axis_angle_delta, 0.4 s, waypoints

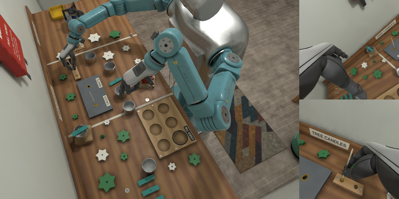R 695 -244 83, 0 45 -89, 100 -1 0, 0, tips 15 40 125, 16 56 125, 6 44 73. L 495 226 396, 0 0 -100, -100 0 0, 72, tips 15 12 123, 16 -106 124, 6 -44 75. Base. Camera 620 596 1017, -21 -44 -87, -90 43 0

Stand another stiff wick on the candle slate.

right position: 0.0 0.0 0.4; gripper: 0.0; thumb: 0.0 0.4 -0.1; index: 0.0 -0.2 0.0; middle: 0.0 0.0 -0.2
left gripper: 7.2; thumb: 0.0 0.0 0.0; index: 0.0 0.0 0.0; middle: 0.0 0.1 0.1
base: 0.0 0.0 0.0
